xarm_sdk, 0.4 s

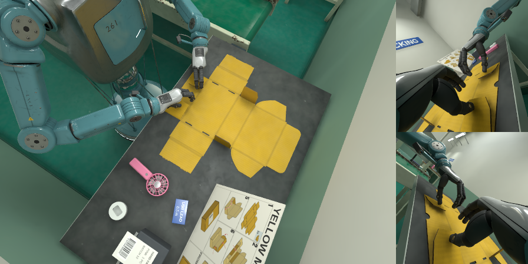R 414 -51 842, 30 44 -85, 48 70 53, 41, tips 16 18 125, 21 75 125, 4 74 125. L 414 51 842, 30 -43 -85, -49 69 -53, 41, tips 15 -18 125, 21 -75 125, 4 -74 125. Base. Camera 634 -367 1581, -14 30 -94, 86 51 4
right.set_servo_cartesian([413.6, -51.1, 842.3, 148.0, -0.1, 145.3])
right.set_gripper_position(366)
right.move_thumb(16.3, 18.0, 125.0)
right.move_index(21.1, 74.6, 125.2)
right.move_middle(4.2, 74.1, 125.4)
left.set_servo_cartesian([414.1, 51.2, 841.8, -148.0, -0.1, -144.9])
left.set_gripper_position(361)
left.move_thumb(15.3, -18.5, 124.6)
left.move_index(21.0, -74.6, 125.2)
left.move_middle(4.3, -74.0, 125.3)
base.move(0.0, 0.0, 0.0)

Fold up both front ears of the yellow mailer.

right.set_servo_cartesian([414.2, -72.1, 870.5, 148.0, 0.0, 145.2])
right.set_gripper_position(402)
right.move_thumb(13.7, 14.8, 125.0)
right.move_index(21.0, 74.7, 125.2)
left.set_servo_cartesian([414.0, 72.6, 870.9, -148.0, -0.1, -144.9])
left.set_gripper_position(398)
left.move_thumb(13.8, -14.8, 125.0)
left.move_index(21.0, -74.8, 125.2)
left.move_middle(4.2, -74.0, 125.4)
